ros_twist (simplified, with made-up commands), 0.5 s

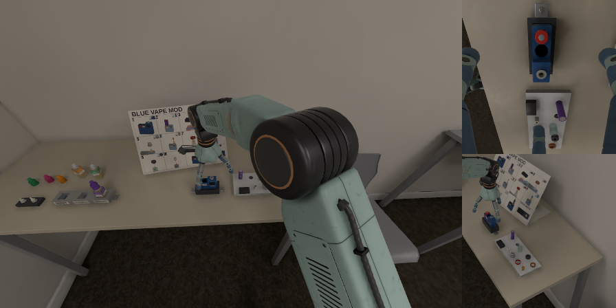R 506 269 980, 0 0 -100, 87 -49 0, 142, tips 0 -81 147, 70 41 147, -71 41 147. Camera 57 207 1498, 73 -3 -69, -4 -100 0

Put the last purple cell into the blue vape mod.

twist: {linear: {x: 0.024, y: -0.055, z: 0.000}, angular: {x: 0.00, y: 0.00, z: 0.32}}
gripper: {position: 0.115}
thumb: {thumb_x: 0.000, thumb_y: 0.033, thumb_z: -0.001}
index: {index_x: -0.033, index_y: -0.018, index_z: -0.002}
middle: {middle_x: 0.035, middle_y: -0.021, middle_z: 0.000}
